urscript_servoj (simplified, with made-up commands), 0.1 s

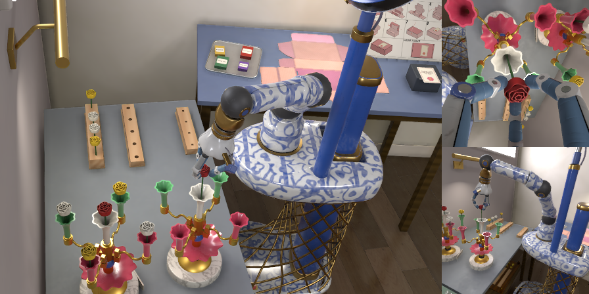R joints -98 44 -81 61 34 96 43, 353 421 417, 22 -8 -97, 96 -17 23, 30, tips 0 -21 146, 20 12 146, -22 13 146. Torso joints 582. Base. Camera 465 1489 1489, -10 -73 -68, -99 5 10
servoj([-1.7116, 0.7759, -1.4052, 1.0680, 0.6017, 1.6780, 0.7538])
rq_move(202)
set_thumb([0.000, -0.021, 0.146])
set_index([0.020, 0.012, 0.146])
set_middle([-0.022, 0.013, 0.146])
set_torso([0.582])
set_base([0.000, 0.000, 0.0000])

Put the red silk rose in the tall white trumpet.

servoj([-1.7324, 0.7860, -1.3913, 1.1452, 0.6056, 1.6177, 0.7423])
rq_move(229)
set_thumb([0.000, -0.018, 0.146])
set_index([0.015, 0.009, 0.145])
set_middle([-0.018, 0.011, 0.145])
